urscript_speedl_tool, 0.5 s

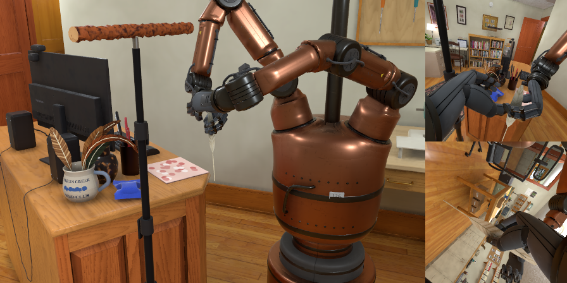R -11 325 1151, -33 47 -82, 93 4 -36, 0, tips 13 33 104, 17 45 105, 4 42 105, -11 39 103. L -16 245 1100, 9 51 85, 98 9 -16, 40, tips 13 -13 104, 18 -66 105, 3 -65 105, -10 -66 102. Camera 598, 0 30 96, 100 1 0

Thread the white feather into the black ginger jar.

speedl(in_tool([0.000, 0.002, -0.002, -0.02, 0.00, -0.01]), a=5) # right
rq_move(255) # right
set_thumb([0.000, 0.000, 0.000]) # right
set_index([0.000, 0.000, 0.000]) # right
set_middle([0.000, 0.000, 0.000]) # right
set_ring([0.000, 0.000, 0.000]) # right
speedl(in_tool([0.001, -0.001, 0.006, 0.00, -0.02, 0.00]), a=5) # left
rq_move(137) # left
set_thumb([0.000, -0.006, 0.000]) # left
set_index([0.000, 0.005, 0.000]) # left
set_middle([0.000, 0.005, 0.000]) # left
set_ring([0.000, 0.006, 0.000]) # left
